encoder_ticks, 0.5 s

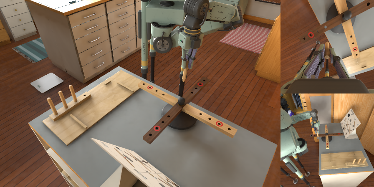R joints -101 109 51 124 50 108 105, 474 153 201, 0 -1 -100, 62 -79 1, 13. Torso joints 577. Base. Camera 1224 162 685, -71 -22 -67, -27 96 -2
895,3287,2624,3463,2619,3275,3245,13,577,0,0,2048

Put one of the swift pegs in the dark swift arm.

762,3283,2679,3432,2675,3264,3324,8,576,0,0,2048
